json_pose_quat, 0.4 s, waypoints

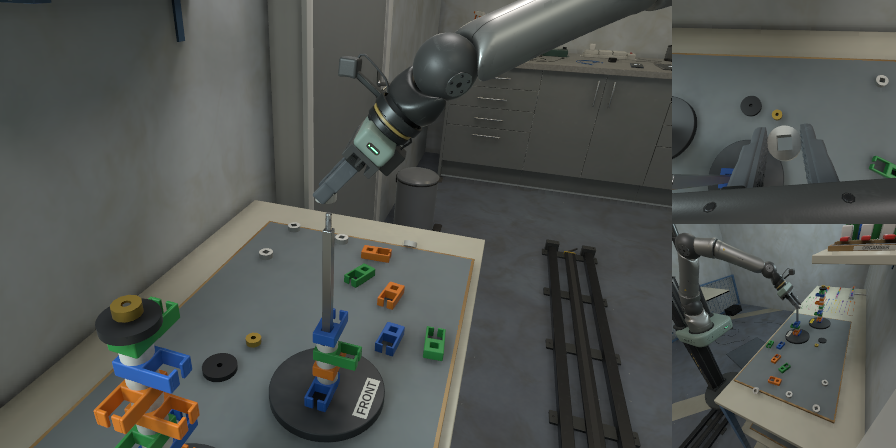R 703 144 296, 64 8 -77, 13 -99 0, 28. Base. Camera 496 734 566, 27 -84 -46, -95 -32 2
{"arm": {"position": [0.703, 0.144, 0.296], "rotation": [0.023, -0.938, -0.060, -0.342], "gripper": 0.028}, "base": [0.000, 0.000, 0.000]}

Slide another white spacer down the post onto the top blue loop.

{"arm": {"position": [0.663, 0.244, 0.335], "rotation": [-0.001, -0.939, 0.007, -0.343], "gripper": 0.000}}
